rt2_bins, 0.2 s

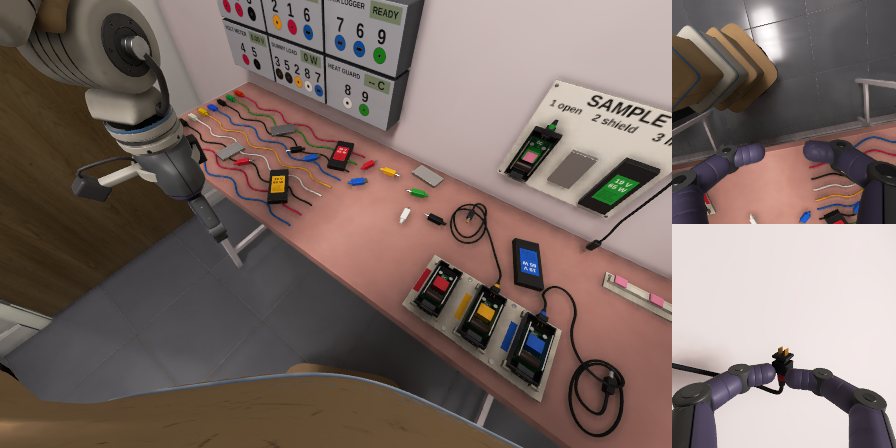R 462 -425 878, 96 8 26, -27 41 87, 7, tips 0 -16 133, 0 8 127. L 289 232 206, 0 0 -100, 64 77 0, 32, tips 0 25 130, 0 -24 131. Base. Head 9 54. Camera 88 10 525, 58 9 -81, 16 -99 0

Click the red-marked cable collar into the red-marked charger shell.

0 128 128 128 128 128 128 255 128 128 127 128 129 129 128 128 128 128 128 128 191 128 128 128 128 128 128 128 128 128 128 128
